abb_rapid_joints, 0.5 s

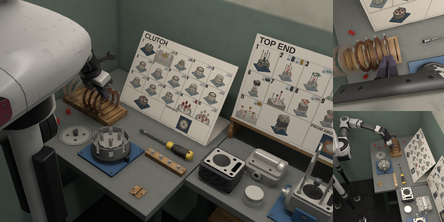R joints -83 93 93 126 -78 -67 -35, 692 116 918, 37 -7 -92, -19 -98 0, 4. Torso joints 652. Base. Camera -182 -522 1643, 74 33 -59, 45 -89 6
MoveAbsJ [-82.5,93.3,93.0,125.7,-78.3,-66.8,-35.5], vmax, fine, tool0;
g_MoveTo 4.3;
Set_torso [651.9];
Set_base [0.0,0.0,0.0];

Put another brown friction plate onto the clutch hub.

MoveAbsJ [-82.6,93.9,91.7,125.7,-79.6,-67.5,-35.2], vmax, fine, tool0;
g_MoveTo 0.3;
Set_base [-0.1,0.0,0.0];
